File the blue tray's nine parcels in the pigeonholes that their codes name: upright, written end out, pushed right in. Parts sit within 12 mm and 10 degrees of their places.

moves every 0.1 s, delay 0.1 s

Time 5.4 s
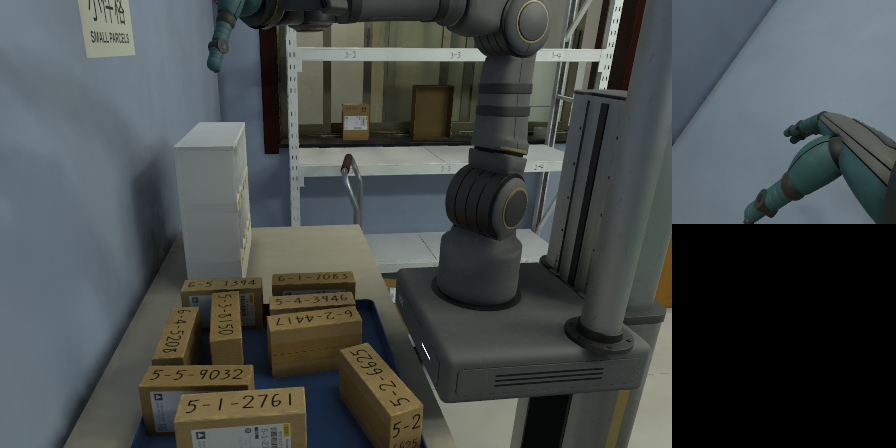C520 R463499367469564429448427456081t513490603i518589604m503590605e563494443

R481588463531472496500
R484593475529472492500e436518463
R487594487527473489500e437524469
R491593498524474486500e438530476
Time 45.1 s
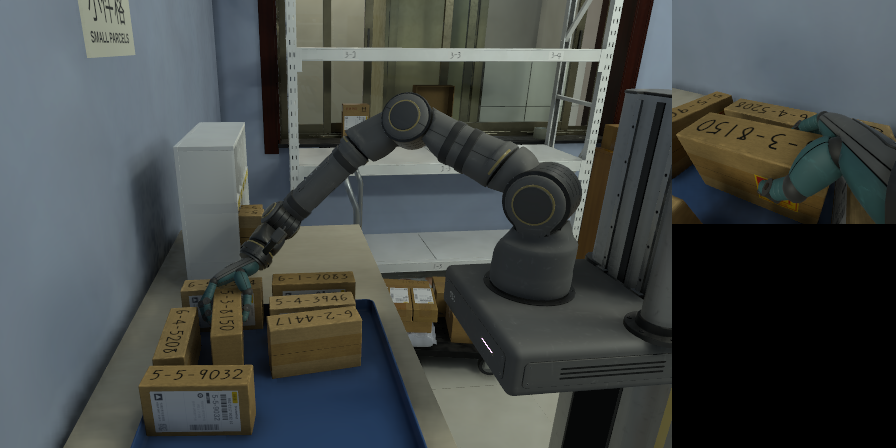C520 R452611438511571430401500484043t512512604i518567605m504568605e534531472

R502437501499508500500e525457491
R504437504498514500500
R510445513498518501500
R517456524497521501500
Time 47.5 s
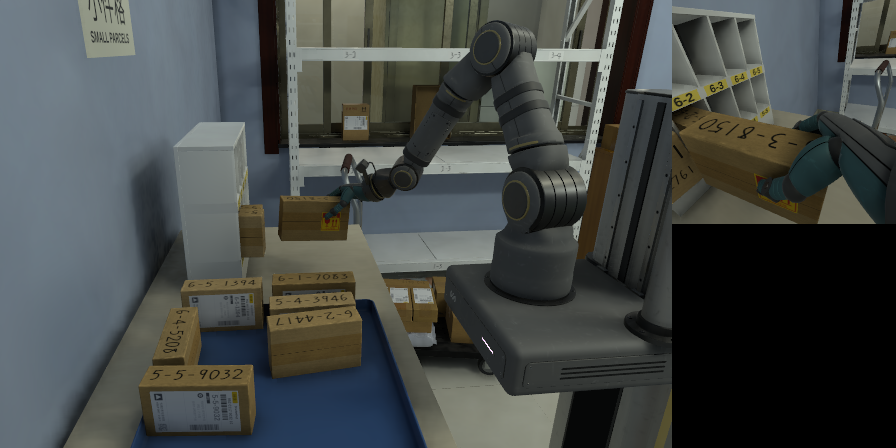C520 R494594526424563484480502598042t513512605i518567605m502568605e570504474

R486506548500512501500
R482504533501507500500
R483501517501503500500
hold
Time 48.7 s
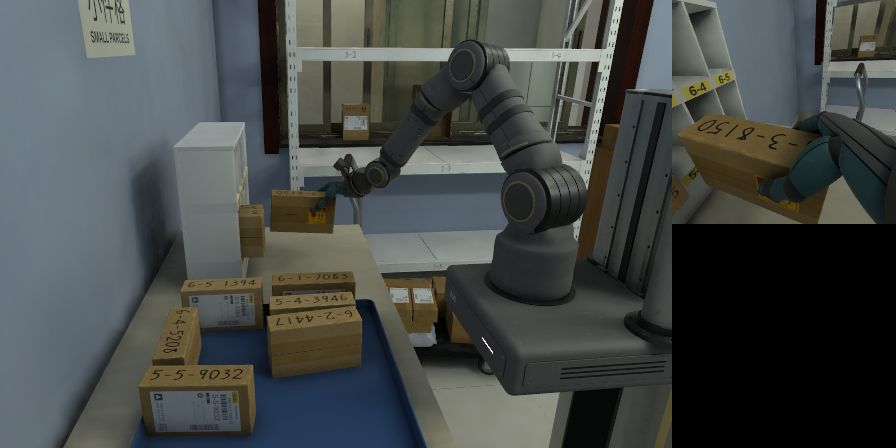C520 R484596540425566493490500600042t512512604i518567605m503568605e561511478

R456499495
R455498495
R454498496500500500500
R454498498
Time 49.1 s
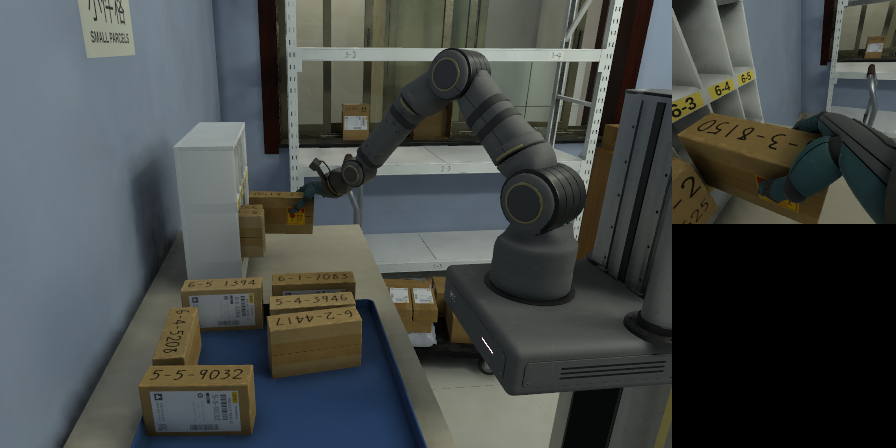C520 R471596539426566492490500599042t512512604i518567605m503568605e555514477

R454499498
R455499497
R459499495
R464499496t504525494
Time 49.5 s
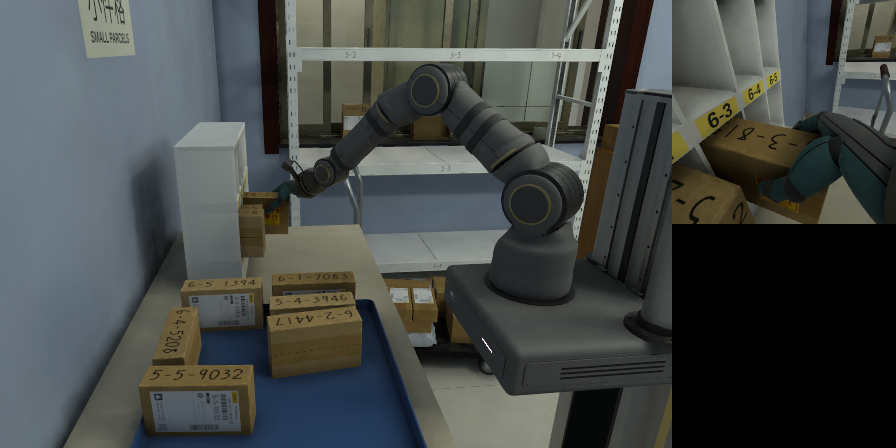C520 R456596538426567492490500599042t512512604i518567605m503568605e545520475

R473499496
R481500497
R490500498
hold
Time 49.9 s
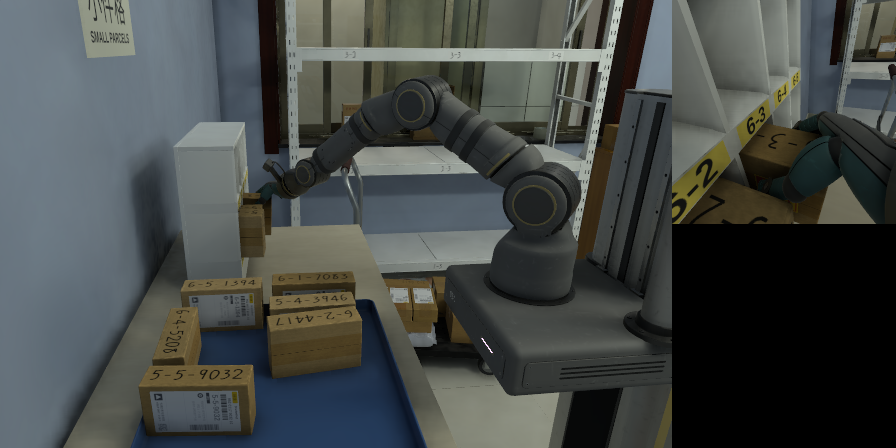C520 R447596537426567492490500599042t513512605i518567605m503568605e538525473

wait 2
Rt502520496i500487498m500495499
R498498500t500507500i500496500m500498500
R498496500t500499500i500501500m500501500
R498494500t500499500m500502500
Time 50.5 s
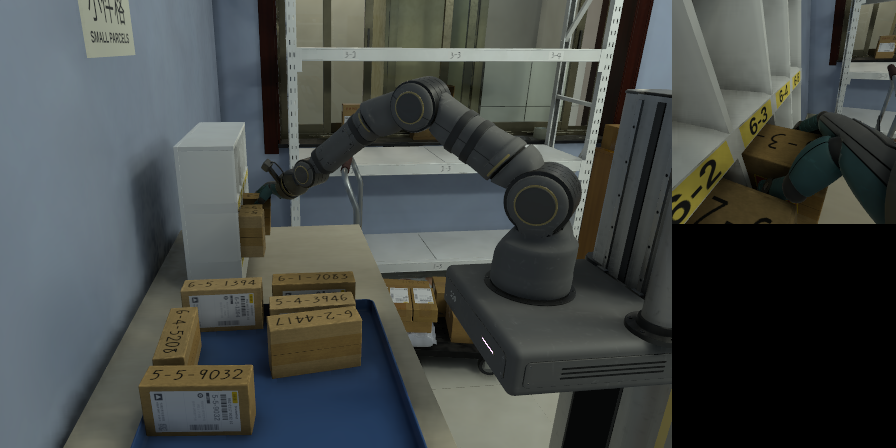C520 R447596537426567493490500600043t513511605i517567605m503568605e537525472

R498494500t501500500i501502500m500502500
Rt501499500i501503500m500503500
R499498499t501495500i501506500m500505500
Rt500494499i501507500
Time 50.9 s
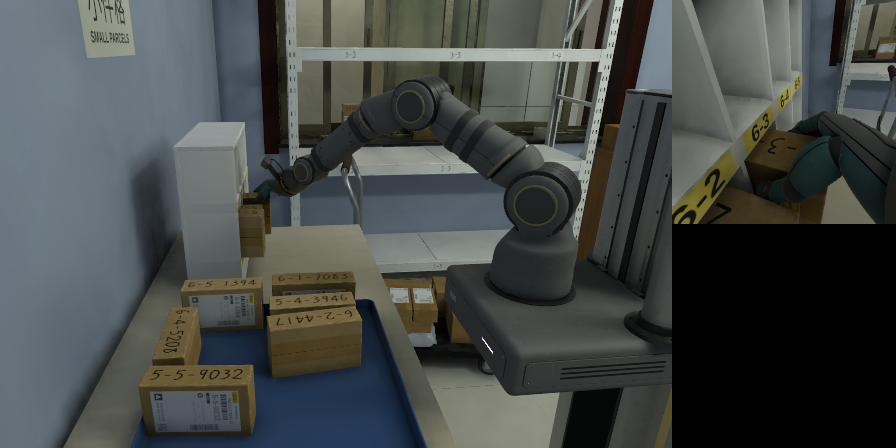C520 R446594537425566493490500600049t513508605i517570605m503571605e538525472

Rt500494499i501507500
Ri501504500m501500500
Ri500499500
Ri500497500
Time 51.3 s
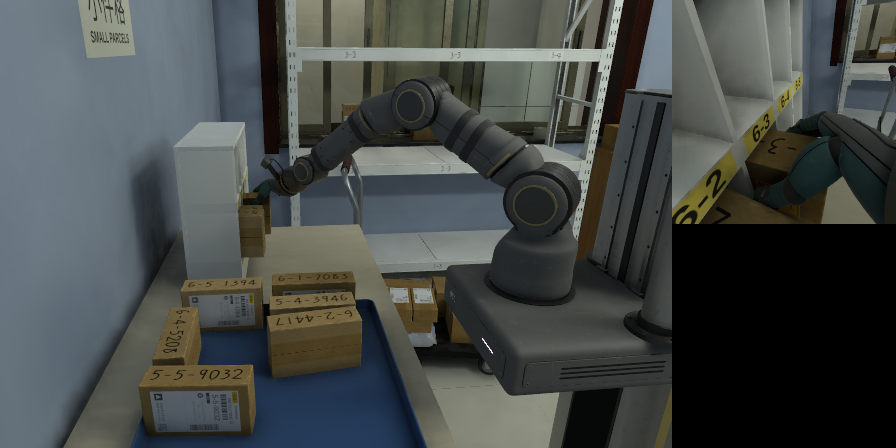C520 R446594537425566492490500599059t513504604i518577605m503574605e538525472

R506499500i500497500
R517499501i500498500
R532498503t500498500
R545498504
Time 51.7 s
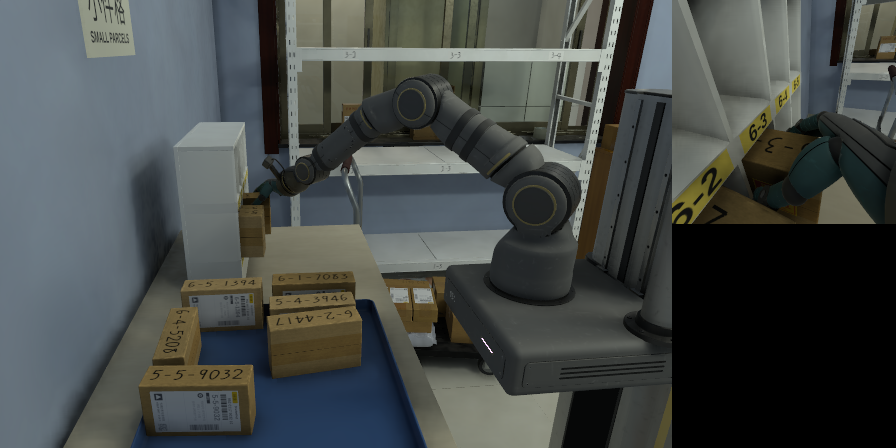C520 R448594537426566492490500599058t513504604i518574605m504574605e539524473

R551499505t500500501
R551499505t500502501
R541502500500496499500t500502500
R528504492499489499500
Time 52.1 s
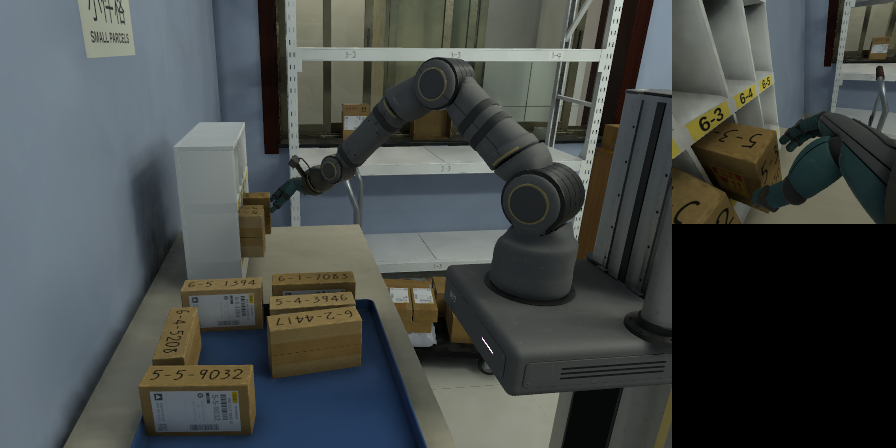C520 R466594539425566493490500599058t513504605i518574605m504574605e552515477

R511506484499482499500
R496506480500478500500e532512531
R485504483500481501500
R477501488
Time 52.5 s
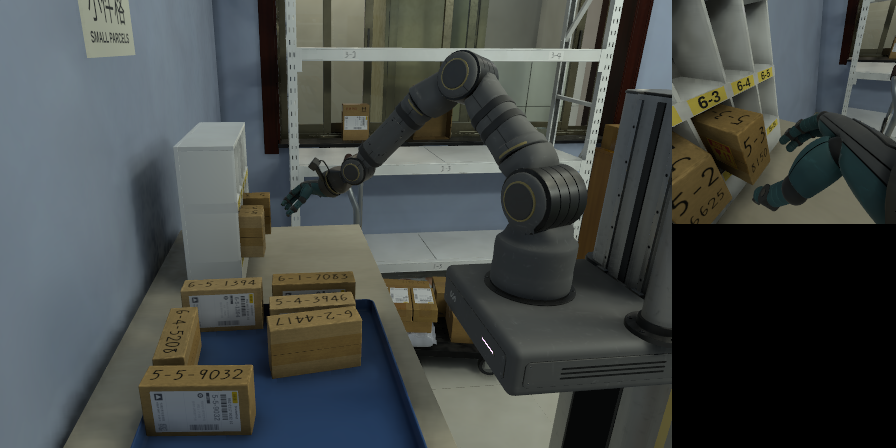C520 R470596534428567481474500597057t513504604i518574605m504574605e561516484

R475500494
R477499496
R484500498
hold
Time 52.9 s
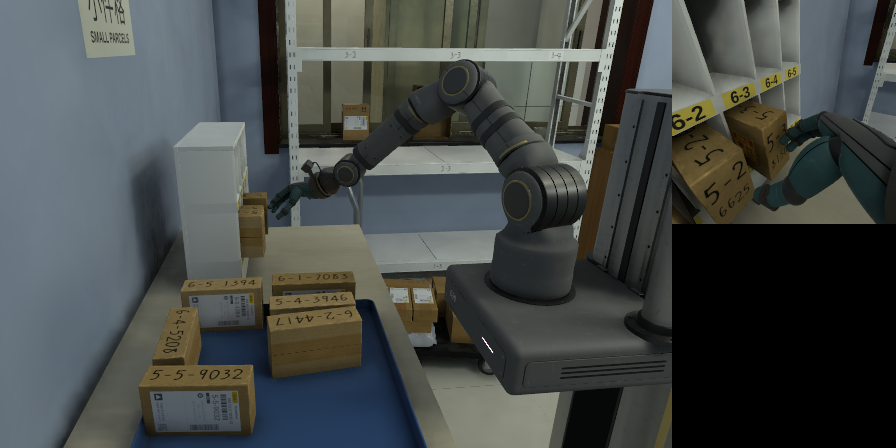C520 R463596531430566474465500594057t513504604i517574605m504574605e561520488

R496500499
hold
Ri501502500
hold
R499500499500499499500t500499500i502504500m500502500
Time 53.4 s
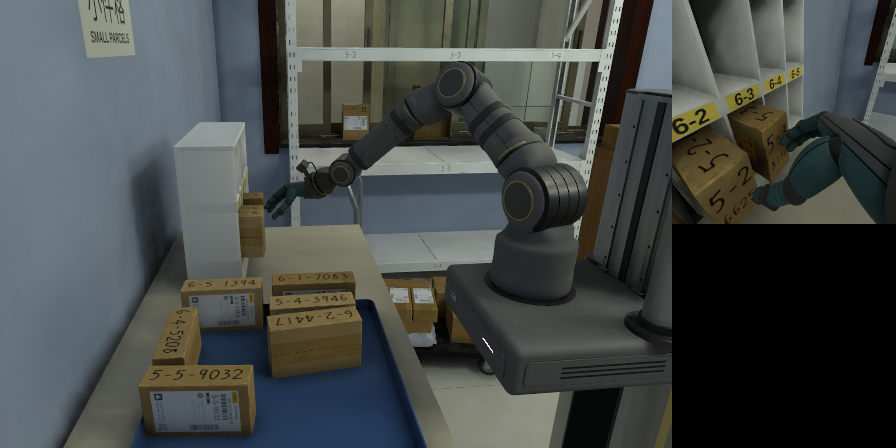C520 R461596531430566474465500594056t513505604i517572605m504574605e559521488

R509500500500500498500i502505500
R521500501500500495500
R529499497500502489500
R529498492501504483500i500499500
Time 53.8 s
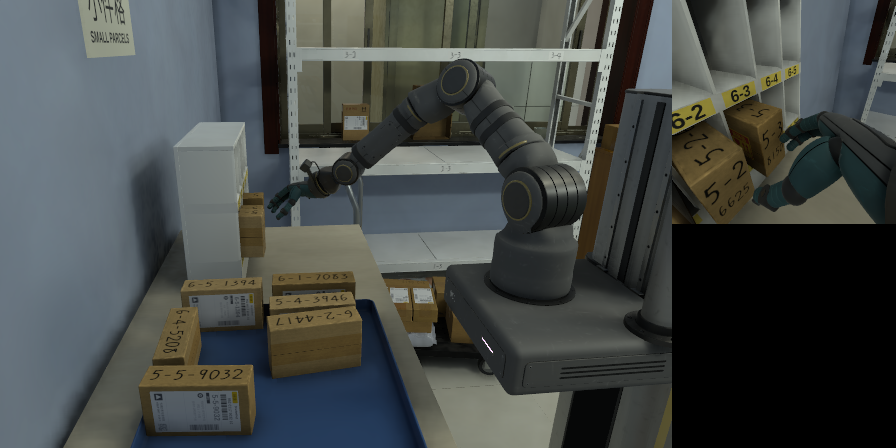C520 R465596531432569474465501594060t513504604i519577605m504575605e561519487

R521497484501505478500i499498500
R513496477501505476500
R507495473500504475500
R504496470501504475500e483487467
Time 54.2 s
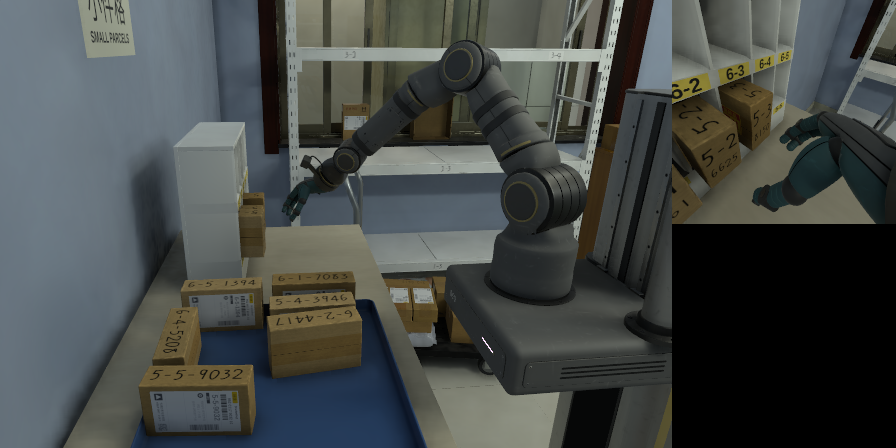C520 R473596526449583478471508595059t513504604i518575605m504575605e559511478

R503497469501504475500e484492472
R504498469502504474500
R505498468503503474500
R507499466503502474500
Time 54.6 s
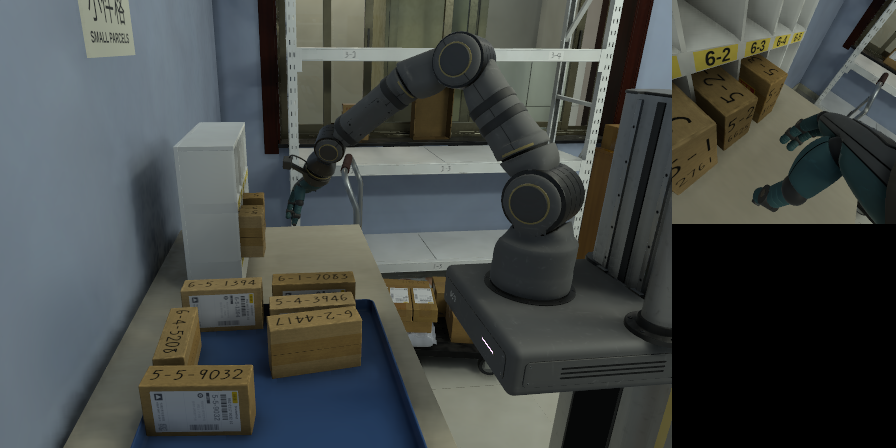C520 R475596516474595480479514597059t513504604i518575605m504575605e554507467

R509501464504502475500
R510502463504501475500
R510503461505501475500
R510503459506501475500
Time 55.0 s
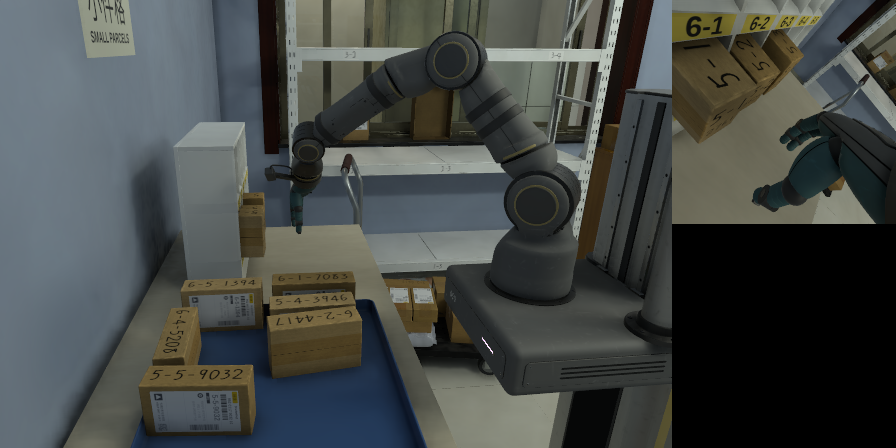C520 R479596504502599485485515598059t513504604i518575605m504575605e549507461

R507503455507501475500
R505503452508500476500
R500503448509500476500
R496503445509500477500e470525480
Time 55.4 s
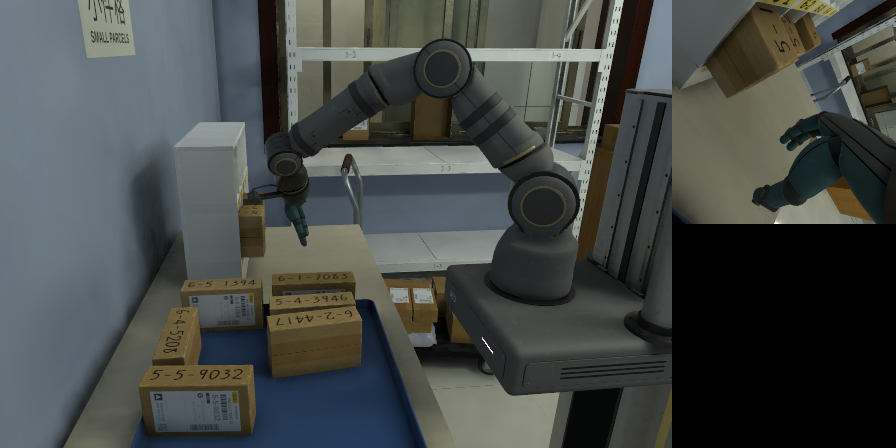C520 R482597489529595493489510599059t513504604i518575605m504575605e542510455

R490504442509500477500
R487504441509501480500
R488503448507501485500
R491503459504500491500
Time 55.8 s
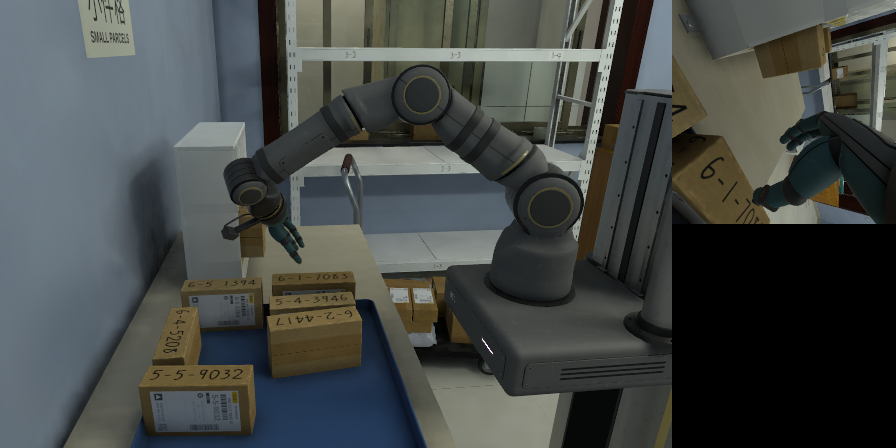C520 R480598468554584504491501600059t513504604i518575605m504575605e530522445

R495501475
hold
hold
hold
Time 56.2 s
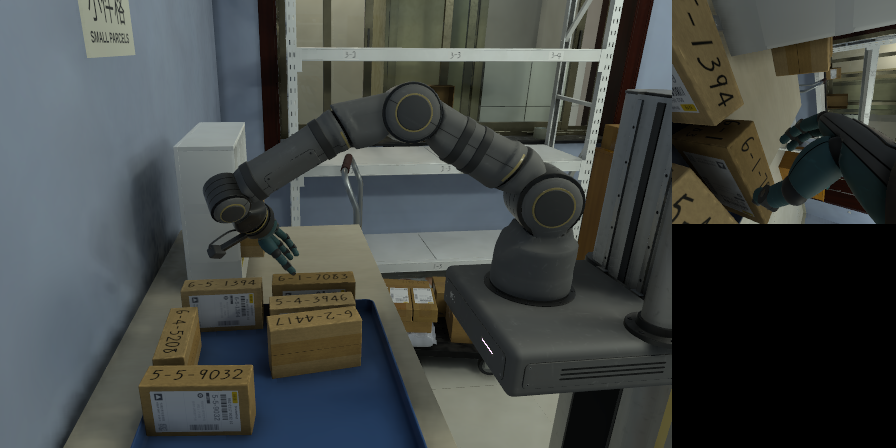C520 R478598462557582505491500600059t513504604i518575605m504575605e528525442

hold
R500500501
hold
R500500502
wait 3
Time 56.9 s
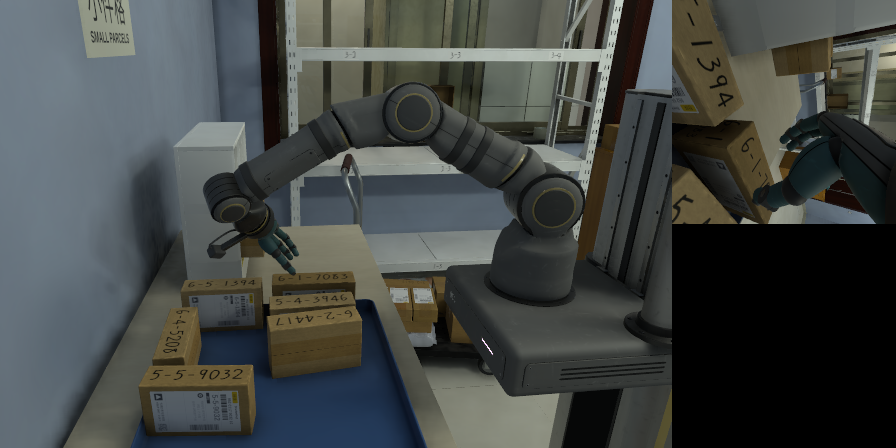C520 R478598462557582505491500600059t513504604i518575605m504575605e528526442

hold
R505508501
R508516501
R510525501
R509530501500500499500t500502500i500498500m500498500
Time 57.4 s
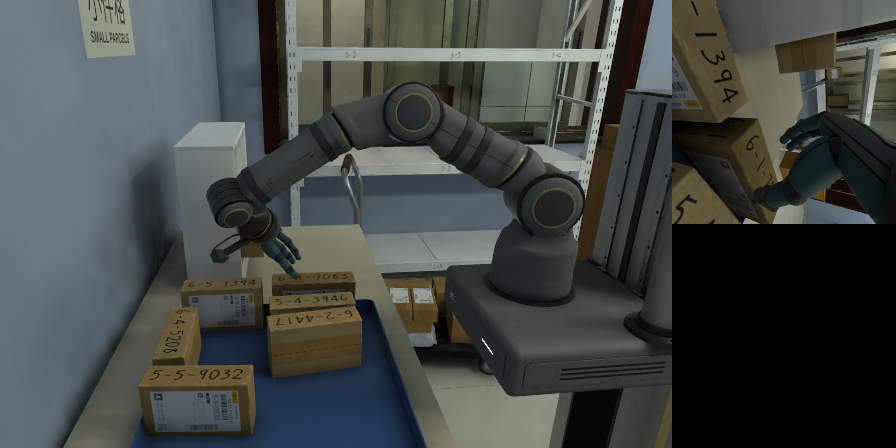C520 R480601462557582505491500600059t513504604i518575605m504575605e528525442

R506530501t500506500i500496500
R503527501t500503500i500497500
R501521501t500505500i500497500m500498500
R500517500t500511500i500493500m500495500
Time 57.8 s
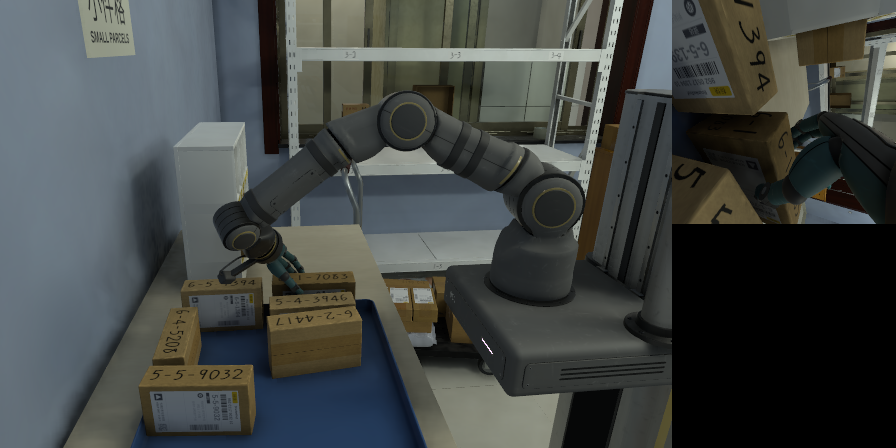C520 R482612463558582505491500600052t513508604i518572605m504573605e525530442

R500511500t500504500i500495500
R500507500t500499500i500495500m500495500
Ri501500500m500495500
Ri500501500m500495500
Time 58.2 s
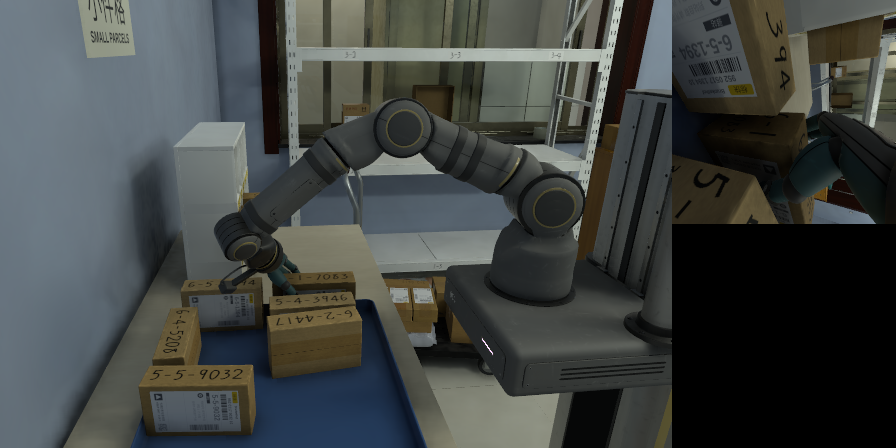C520 R482615463558582505491500600046t512510604i518568605m504569605e525531442

Rt501508500i500496500m500499500
Rt501518498i499489499m500497499
Rt502526495i499484498m500493498
Ri499485497m500492498
Rt502526494i500483497m500490498
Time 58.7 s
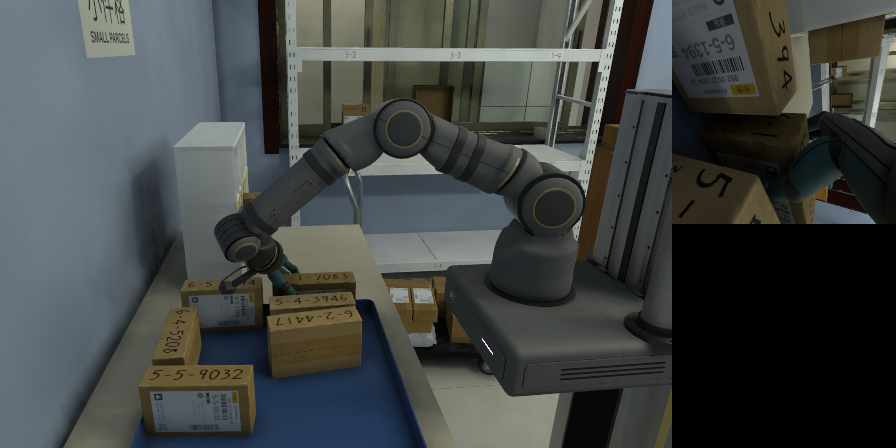C520 R482615463557582505491500600042t512513604i517566605m504567605e524531442

Rt502525494
R500493500
R500481500
R500466501e509482503
R500453501e513476504
